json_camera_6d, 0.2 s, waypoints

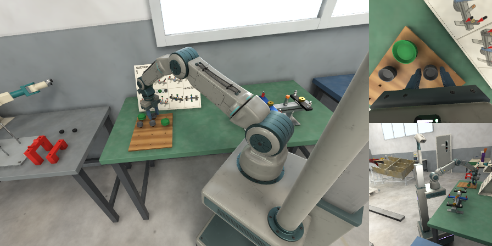R -191 -48 1066, 9 77 63, 63 -54 56, 48. Base. Camera 1451, -9 -77 -63
{"arm": {"position": [-0.191, -0.048, 1.066], "rotation": [-0.770, -0.347, 0.535, 0.631, -0.539, 0.559], "gripper": 0.048}, "base": [0.000, 0.000, 0.000]}

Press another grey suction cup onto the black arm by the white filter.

{"arm": {"position": [-0.191, -0.049, 1.066], "rotation": [-0.766, -0.353, 0.538, 0.636, -0.535, 0.556], "gripper": 0.000}, "base": [0.000, 0.000, 0.000]}
